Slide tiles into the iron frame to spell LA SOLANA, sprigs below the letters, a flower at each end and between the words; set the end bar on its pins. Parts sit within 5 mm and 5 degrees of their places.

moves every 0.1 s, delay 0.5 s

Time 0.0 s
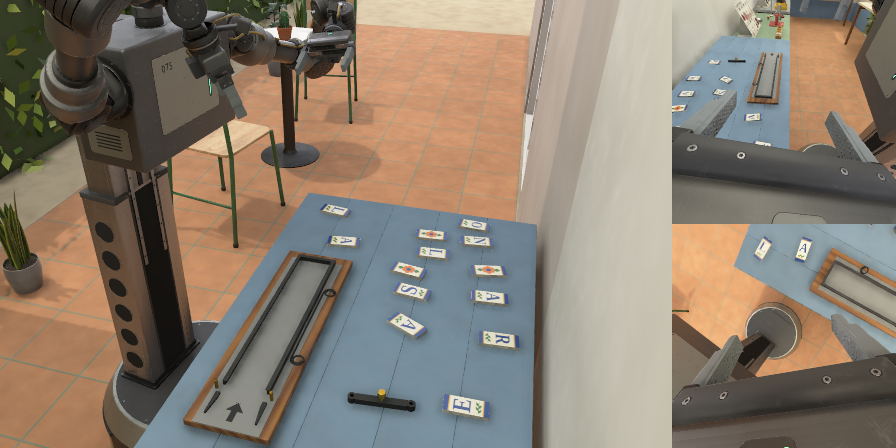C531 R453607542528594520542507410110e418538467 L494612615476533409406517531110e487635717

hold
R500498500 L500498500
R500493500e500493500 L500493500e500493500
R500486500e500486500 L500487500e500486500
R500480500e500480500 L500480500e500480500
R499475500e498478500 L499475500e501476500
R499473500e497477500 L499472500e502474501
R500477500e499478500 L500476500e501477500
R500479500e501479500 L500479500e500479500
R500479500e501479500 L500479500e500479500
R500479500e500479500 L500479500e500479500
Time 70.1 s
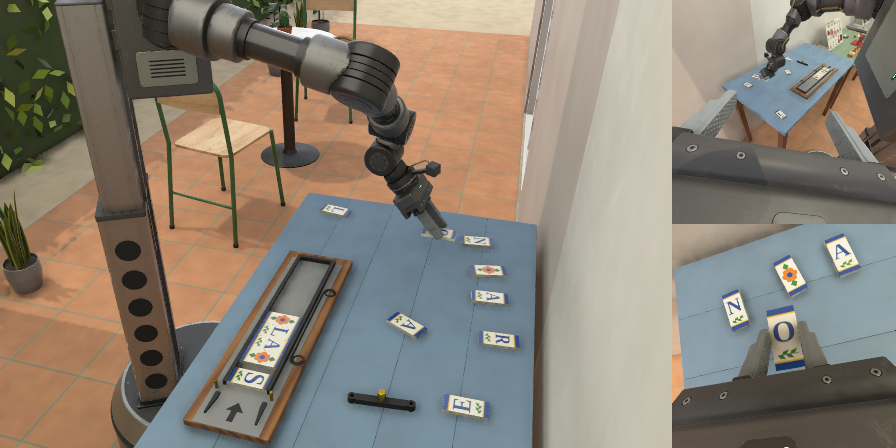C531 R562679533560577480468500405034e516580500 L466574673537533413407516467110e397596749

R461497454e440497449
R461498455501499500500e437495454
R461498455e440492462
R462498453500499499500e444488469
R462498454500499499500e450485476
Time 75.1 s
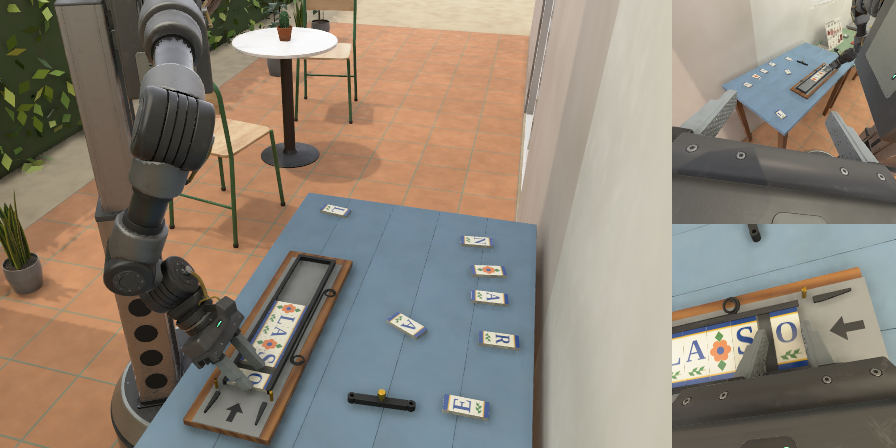C531 R471690436561577483473500404042e449579443 L466574673537533413407517466110e397596749

R523484539501501501500
R530488544501501502500
R534491546501501503500
R536493547502501504500
R535494546502501504500
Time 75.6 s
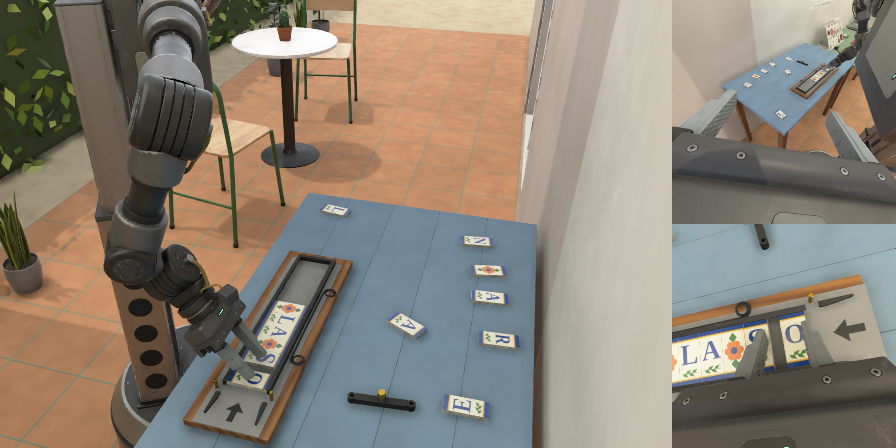C531 R472685439561577483473500404042e449575442 L466574673537533413407517466110e397596749

R534495547502501504500
R533496548502502505500
R532497548502502505500
R528497547502501505500
R523498545501501504500
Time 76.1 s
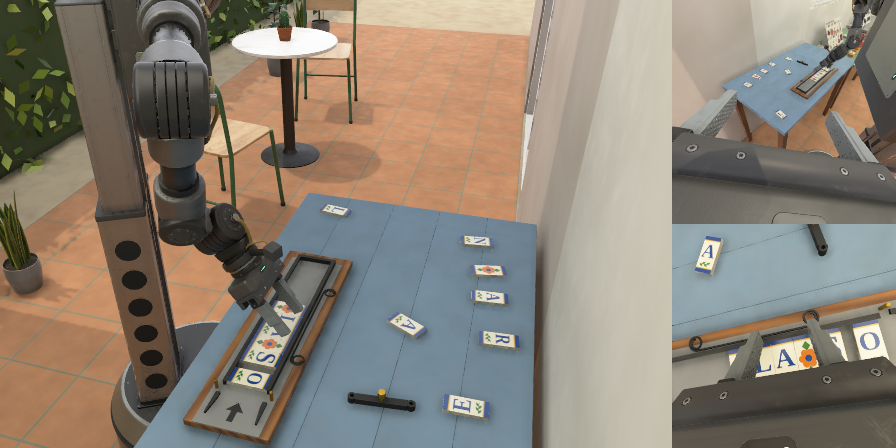C531 R488680462557580482471500404056e451568442 L466574673537533413407516466110e397596749

R519499544501501504500e532524514
R516500543502501504500e543525522
R514499543501501504500e557525532
R511500545501502505500e571524546
R511500548501502505500e579520561
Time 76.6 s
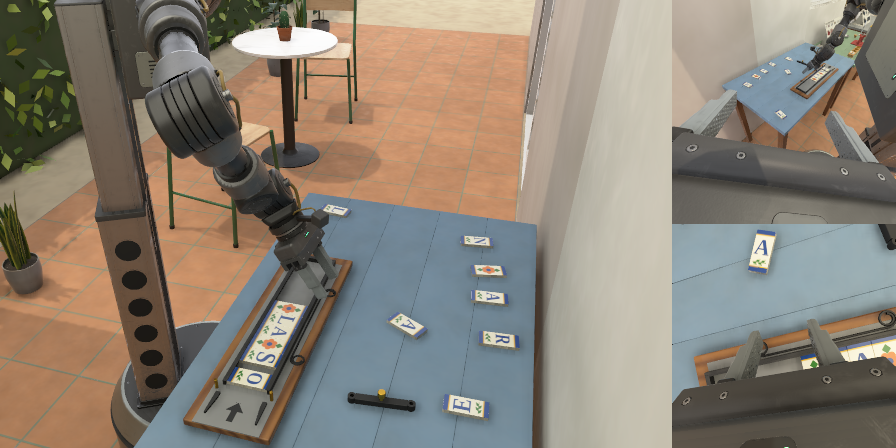C531 R503678486550585483468500405056e457573444 L466574673537533413407516466110e397596749

R509501550500502505500e582512575
R505501554500502505500e580502588
R501501556500502505500e571492595
R497502556500503506500e557485597
R494502557500503506500e544481596
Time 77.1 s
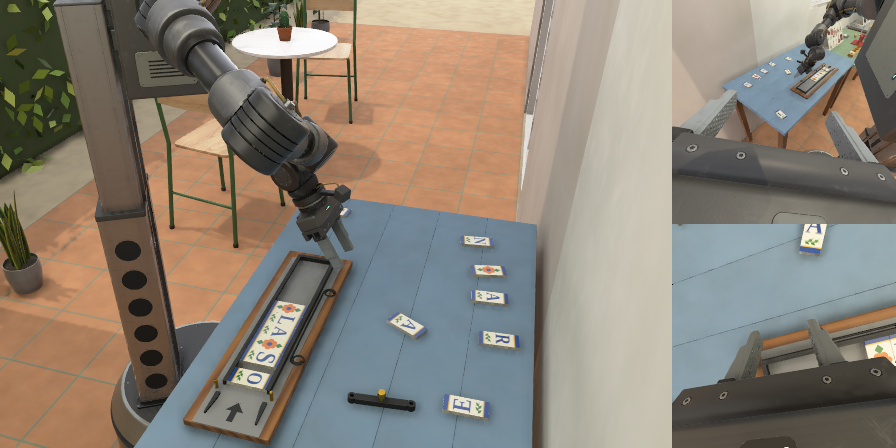C531 R510677509545588486466502406056e480586457 L466574673537533413407517466110e397596749

R492503558500502506500e532480593
R491503558501502505500e520482586
R490504557501502505500e510487575
R490504558502502505500e502488570
R491505557502501504500e497494560
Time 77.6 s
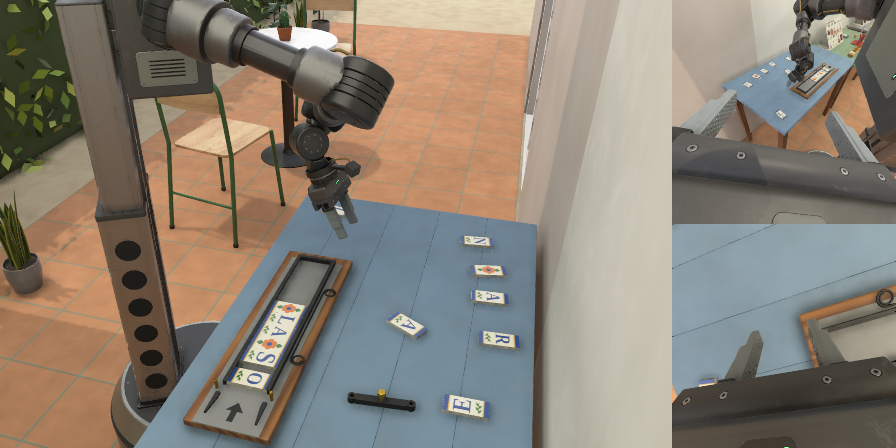C531 R512677537538592486463501407056e514586498 L466574673537533413407516466110e397596749

R493507554501501503500
R495509550501501502500
R498510536
R500510523
R501507511
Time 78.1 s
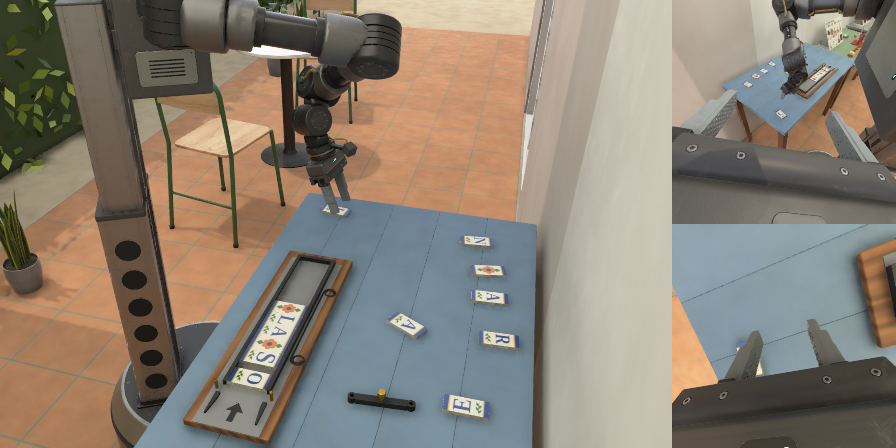C531 R507679566530594487460500408056e523578540 L466574674537533413407516466110e397596749

hold
hold
hold
hold
R501509500
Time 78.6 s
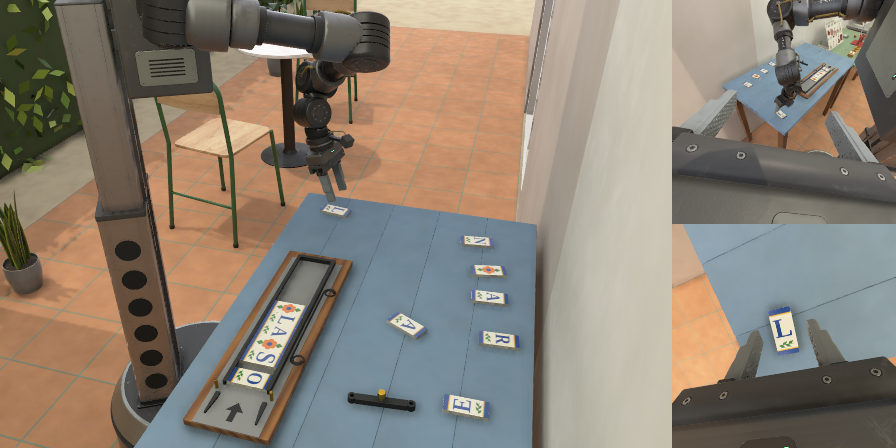C531 R505684585528595487459500409056e520581558 L466574674537533413407516466110e397596749

R501518501500499501500
R500524501
R500524500500499500494
R500519500
R500512500
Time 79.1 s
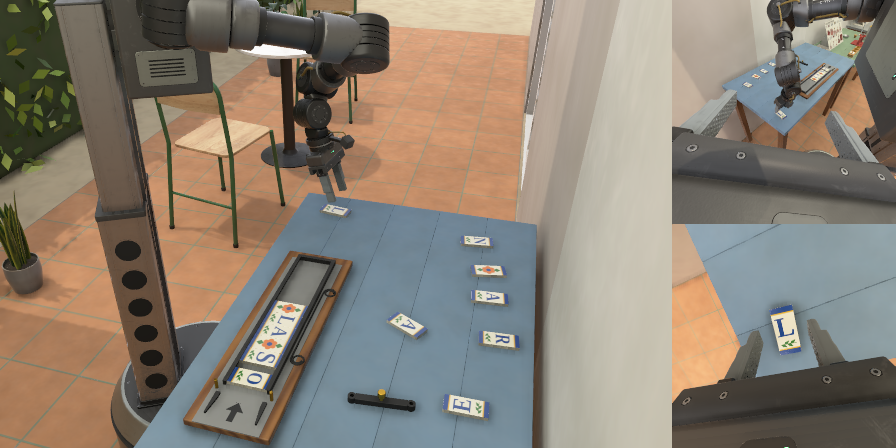C531 R506684585528595488459500409056e519581559 L466574673537533413407516466110e397596749

hold
R500502500
hold
R500500500500500500470
hold
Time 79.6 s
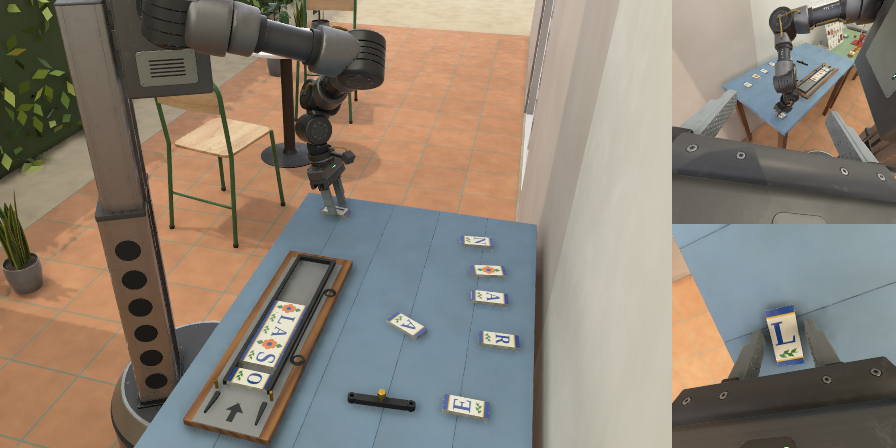C531 R506695586528595488461500408050e517589558 L466574673537533413407516466110e397596749

R499500500
hold
hold
hold
R500493500
